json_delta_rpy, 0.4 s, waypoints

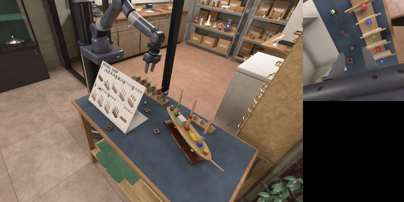R 627 12 1002, -15 -7 -99, 10 99 -8, 40. Base. Camera 1290 -691 1506, -52 59 -62, 71 70 8

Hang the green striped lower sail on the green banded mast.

{"arm": {"position": {"x": 14.7, "y": 64.2, "z": -116.9}, "rotation": {"roll": 6.2, "pitch": 13.5, "yaw": 5.9}}, "base": {"forward": 0.0, "left": -0.1, "turn_left": 0.0}}
